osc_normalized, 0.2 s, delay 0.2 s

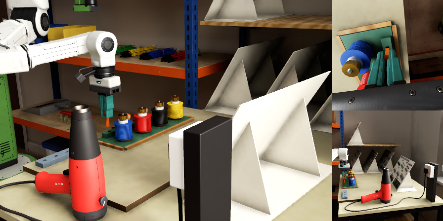R 705 -12 104, 0 0 -100, -100 1 0, 8. Base. Camera 1651 -905 484, -59 75 -28, 79 61 -3

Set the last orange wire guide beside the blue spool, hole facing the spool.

[0.000, 0.000, 0.000, 0.000, 0.000, 0.000, 1.00, 0.000, 0.000, 0.000]
